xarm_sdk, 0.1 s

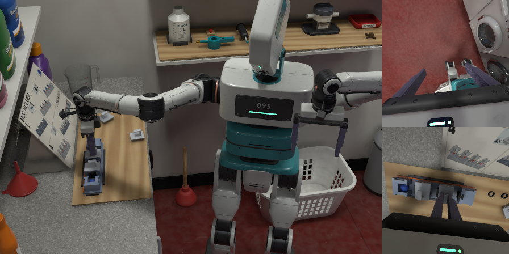R 225 -643 71, -1 0 -100, -95 -31 1, 13. L 326 180 282, 0 0 -100, 0 -100 0, 128. Base. Camera 1597 22 1312, -78 -15 -61, -19 98 -1
right.set_servo_cartesian([224.7, -643.4, 70.5, 179.6, 0.1, -71.8])
right.set_gripper_position(87)
left.set_servo_cartesian([325.6, 180.3, 282.2, 180.0, 0.0, 0.0])
left.set_gripper_position(850)
base.move(0.0, 0.0, 0.0)

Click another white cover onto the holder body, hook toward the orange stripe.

right.set_servo_cartesian([224.4, -642.4, 68.5, 180.1, 0.0, -71.8])
right.set_gripper_position(160)
left.set_servo_cartesian([325.5, 180.6, 281.8, 180.0, 0.0, 0.0])
